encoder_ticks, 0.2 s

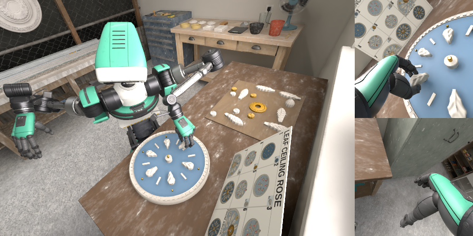R joints 112 129 -41 136 109 -95 33, 285 -414 1021, -2 2 -100, 93 -36 -2, 96, tips 15 -12 123, 21 106 124, 4 107 126, -12 107 121, -28 104 102. L joints 148 50 -116 135 74 -78 96, 474 123 865, -1 0 -100, -98 -17 1, 25, tips 14 -28 124, 23 -66 125, 6 -69 125, -10 -43 56, -22 -42 51. Torso joints 106. Base. Camera 919 -79 1486, -68 28 -68, 46 88 -10
3323,3512,1583,3598,3286,965,2425,96,15,-12,123,21,106,124,4,107,126,-12,107,121,-28,104,102,3728,2615,731,3586,2886,1156,3135,25,14,-28,124,23,-66,125,6,-69,125,-10,-43,56,-22,-42,51,106,0,0,2048

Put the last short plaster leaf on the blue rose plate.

3323,3512,1582,3598,3286,965,2425,96,15,-12,123,21,106,124,4,107,126,-12,107,121,-28,104,103,3723,2618,727,3588,2876,1161,3137,10,14,-46,118,23,-60,123,6,-57,120,-11,-43,56,-22,-42,51,106,0,0,2048
